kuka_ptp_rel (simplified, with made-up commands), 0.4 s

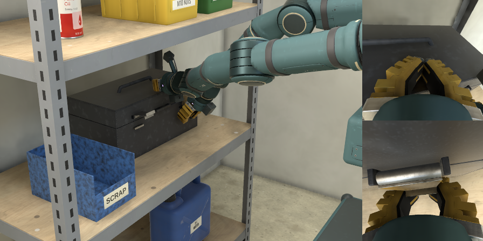R joints -6 94 -37 46 49 10 149, 795 -181 595, 58 -2 -81, -5 -100 0, 19. L joints 4 104 46 38 -20 -18 125, 843 -99 721, 89 -38 -26, -39 -92 0, 0. Torso joints 17. Camera -53 1076 1187, 53 -76 -37, -82 -57 0

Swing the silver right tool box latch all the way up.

R: PTP_REL {A1 0.23, A2 0.08, A3 0.62, A4 0.35, A5 0.01, A6 -0.48, A7 -0.55}
R: GRIP(0.0)
L: PTP_REL {A1 0.09, A2 -0.82, A3 0.07, A4 0.87, A5 0.30, A6 -0.77, A7 -0.36}
L: GRIP(0.4)
